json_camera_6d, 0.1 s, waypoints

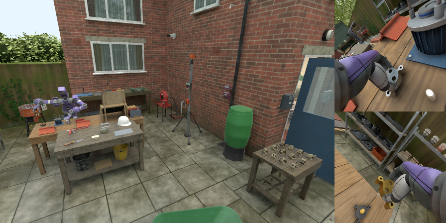R -2399 20 2997, -5 95 30, -72 18 -68, 42, tips 16 17 125, 24 76 126, 6 72 126, -10 43 56. L -1945 213 3193, -2 96 27, 10 -27 96, 43, tips 15 -17 124, 24 -76 126, 7 -73 125, -10 -42 56. Base. Camera 2097, 1 -94 -34
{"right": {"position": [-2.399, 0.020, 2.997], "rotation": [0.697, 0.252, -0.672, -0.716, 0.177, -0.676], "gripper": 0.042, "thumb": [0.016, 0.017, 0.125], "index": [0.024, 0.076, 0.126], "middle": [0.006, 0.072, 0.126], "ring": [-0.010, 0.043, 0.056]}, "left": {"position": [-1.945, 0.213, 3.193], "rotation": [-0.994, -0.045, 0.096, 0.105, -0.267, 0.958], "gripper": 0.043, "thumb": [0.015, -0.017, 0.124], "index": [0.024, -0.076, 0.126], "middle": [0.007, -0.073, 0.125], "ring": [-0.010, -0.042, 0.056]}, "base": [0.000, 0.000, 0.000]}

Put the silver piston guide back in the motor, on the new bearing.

{"right": {"position": [-2.399, 0.018, 2.996], "rotation": [0.689, 0.254, -0.678, -0.723, 0.175, -0.668], "gripper": 0.027, "thumb": [0.016, 0.040, 0.119], "index": [0.022, 0.064, 0.124], "middle": [0.006, 0.060, 0.122], "ring": [-0.010, 0.043, 0.056]}, "left": {"position": [-1.973, 0.162, 3.173], "rotation": [-0.993, -0.049, 0.104, 0.114, -0.272, 0.955], "gripper": 0.029, "thumb": [0.017, -0.041, 0.119], "index": [0.023, -0.064, 0.123], "middle": [0.006, -0.062, 0.122], "ring": [-0.010, -0.042, 0.056]}, "base": [0.000, 0.000, 0.000]}
